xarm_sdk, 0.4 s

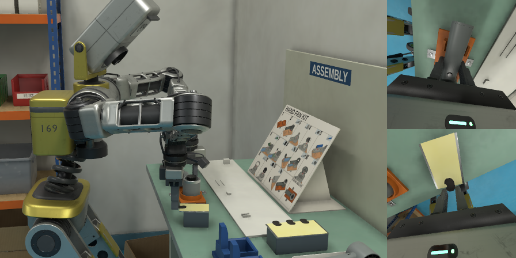R 282 -93 60, 0 0 -100, -11 -99 0, 19. L 332 150 42, 0 0 -100, 99 15 0, 35. Base. Camera 238 -1469 604, 7 97 -23, 100 -7 1
right.set_servo_cartesian([281.5, -93.1, 60.4, -179.8, 0.1, -6.1])
right.set_gripper_position(150)
left.set_servo_cartesian([331.9, 150.1, 41.5, -180.0, -0.2, 98.9])
left.set_gripper_position(270)
base.move(0.0, 0.0, 0.0)

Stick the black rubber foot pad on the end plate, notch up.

right.set_servo_cartesian([282.4, -93.2, 62.6, -179.8, 4.2, -6.1])
right.set_gripper_position(134)
left.set_servo_cartesian([331.6, 150.0, 64.5, -178.8, -0.7, 100.6])
left.set_gripper_position(192)
